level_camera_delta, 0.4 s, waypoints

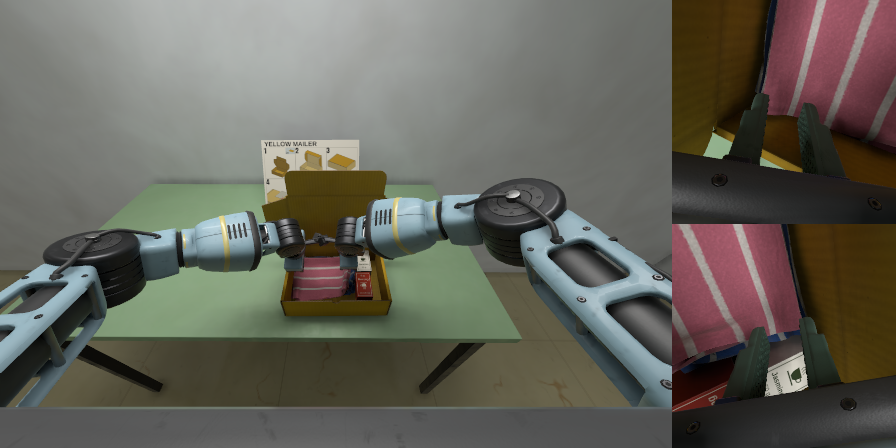R 34 561 462, 0 91 42, 0 -42 91, 26. L -114 566 457, 0 91 41, 0 41 -91, 26. Base. Head 0 42. Camera 1439, 0 67 74, 100 0 0

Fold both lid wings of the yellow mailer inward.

R514424470491500500548 L491424470492500500544 B500500500
